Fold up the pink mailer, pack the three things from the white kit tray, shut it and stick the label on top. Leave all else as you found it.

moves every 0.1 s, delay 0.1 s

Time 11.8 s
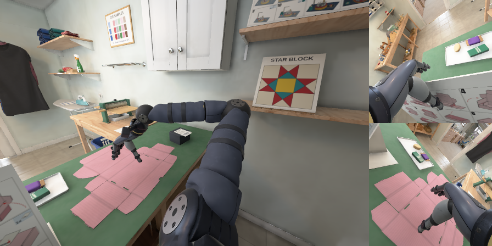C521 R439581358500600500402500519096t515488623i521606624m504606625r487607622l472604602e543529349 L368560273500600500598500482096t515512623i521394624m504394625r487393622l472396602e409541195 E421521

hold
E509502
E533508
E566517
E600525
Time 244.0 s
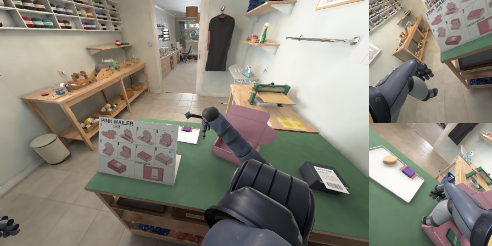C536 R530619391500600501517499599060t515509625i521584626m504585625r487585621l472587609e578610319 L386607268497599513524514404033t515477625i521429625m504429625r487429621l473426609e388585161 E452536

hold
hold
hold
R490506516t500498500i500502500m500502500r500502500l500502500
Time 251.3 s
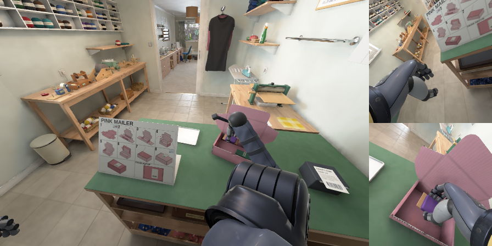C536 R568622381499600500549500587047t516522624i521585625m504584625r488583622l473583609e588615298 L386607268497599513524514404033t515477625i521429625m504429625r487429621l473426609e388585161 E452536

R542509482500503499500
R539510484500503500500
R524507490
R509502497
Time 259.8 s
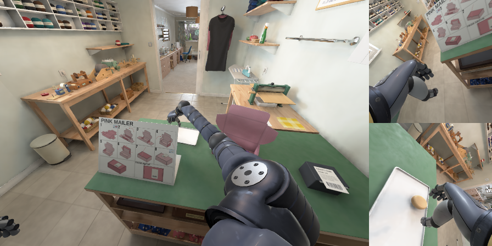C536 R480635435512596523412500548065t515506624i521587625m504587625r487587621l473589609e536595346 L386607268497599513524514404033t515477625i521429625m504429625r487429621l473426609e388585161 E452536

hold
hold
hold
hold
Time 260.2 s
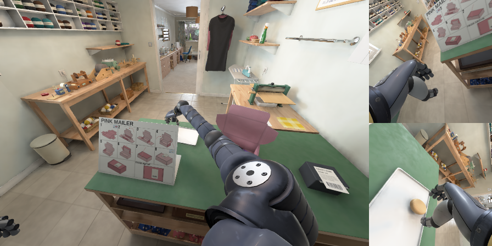C536 R479635436511596525410499543065t515506624i521587625m504587625r487587621l473589609e534594347 L386607268497599513524514404033t515477625i521429625m504429625r487429621l473426609e388585161 E452536

R500500500
R500504500500499500500t500503500i500498500r500497500l500498500
R501517499500497500500t500507500i500496500m500498499
R502528498500495500500t500502500i500499500m500499500l500498500
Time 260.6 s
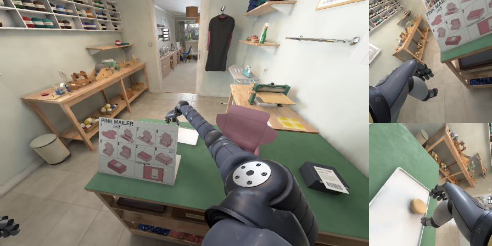C536 R479638436511596525409499541062t515509624i521585625m504586625r487585621l473587609e534595347 L386607268497599513524514404033t515477625i521429625m504429625r487429621l473426609e388585161 E452536

R501527498t500506500i500496500m500498500
R501520499t500499500i500499500
R500513500m500498500
R500508500i500501500m500499500
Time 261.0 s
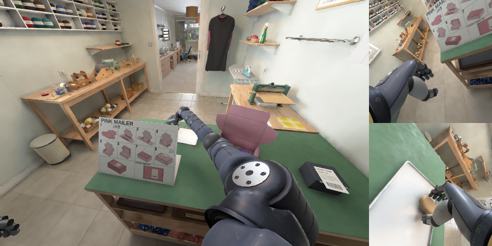C536 R480647435510596525408499539057t515512624i521583625m504585625r487585621l473586609e533596346 L386607268497599513524514404033t515477625i521429625m504429625r487429621l473426609e388585161 E452536

R500504500
hold
hold
Rt500506500i500495500m500495500r500495500l500495500
hold
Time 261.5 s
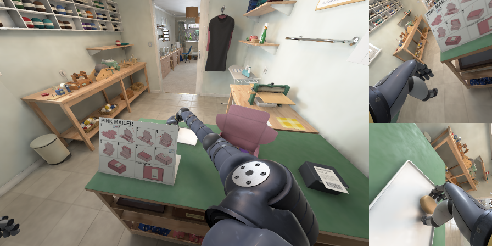C536 R479648436509596526408498539058t515510624i521582625m504584625r487585621l473586609e532597346 L386607268497599513524514404033t515477625i521429625m504429625r487429621l473426609e388585161 E452536

Rm500495500r500495500l500495500
Rt500504500i501495500m500495500r500495500l500495500
Rt500504500m500495500r500495500l500495500
Rm500495500r500495500l500495500
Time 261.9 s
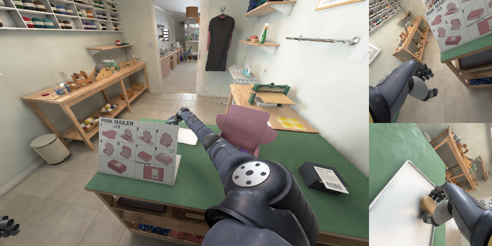C536 R479648436509596526408498539047t515516624i521580625m504577625r487578621l473579609e532597346 L386607268497599513524514404033t515477625i521429625m504429625r487429621l473426609e388585161 E452536

Rt500503500i500500501m500495500r500495500l499495500
Rt500503500m500495500r500495500l499495500
Rt500501500i500499500m500499500r500498500l500499500
Rt500508499i500496499m500499499r500499500
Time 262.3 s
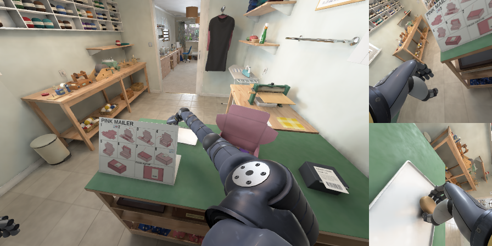C536 R479648436509596526408498539043t515518624i521580626m504573626r487572621l472573609e532597346 L386607268497599513524514404033t515477625i521429625m504429625r487429621l473426609e388585161 E452536

Rt501514498i500492499m500498499
Rt501517497i500490499m500496499
Rt501515497i500491499m500492498r500499500l500499500
Ri500490499m500490498r500498500l500497500
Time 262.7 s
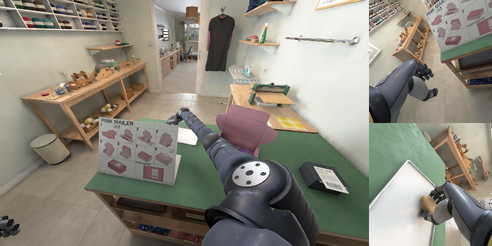C536 R479648436509596526408498539039t516523624i520578625m504575626r487571621l473574609e532597346 L386607268497599513524514404033t515477625i521429625m504429625r487429621l473426609e388585161 E452536

Rt500514497
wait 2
R501489499
R501475499
R501470500
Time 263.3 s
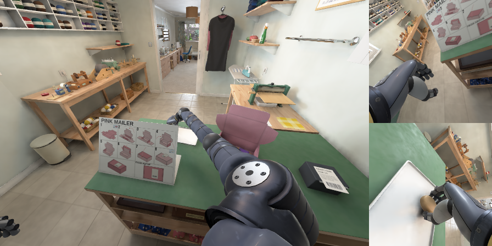C536 R479645435510596525408499539038t515522624i521576625m503574626r487570621l473571609e534596346 L386607268497599513524514404033t515477625i521429625m504429625r487429621l473426609e388585161 E452536

R503475498t499510498i500495500m501493498
R509481494
R517485489500502500500
R526488483500503500500
